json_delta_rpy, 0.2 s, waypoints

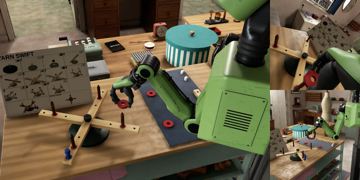R 456 -192 210, 0 0 -100, 98 -17 0, 42, tips 15 15 124, 24 71 125, 7 72 125, -10 43 56. Base. Camera 101 628 947, 27 -75 -60, -94 -35 1

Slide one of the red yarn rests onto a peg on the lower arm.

{"arm": {"position": {"x": -0.9, "y": 0.0, "z": 0.0}, "rotation": {"roll": -0.1, "pitch": 0.0, "yaw": 0.2}, "grip": 0.28, "thumb": {"thumb_x": 0.9, "thumb_y": 10.0, "thumb_z": -1.0}, "index": {"index_x": -0.8, "index_y": -6.0, "index_z": -1.1}, "middle": {"middle_x": -0.1, "middle_y": -3.6, "middle_z": -0.9}, "ring": {"ring_x": 0.0, "ring_y": -0.1, "ring_z": 0.8}}}
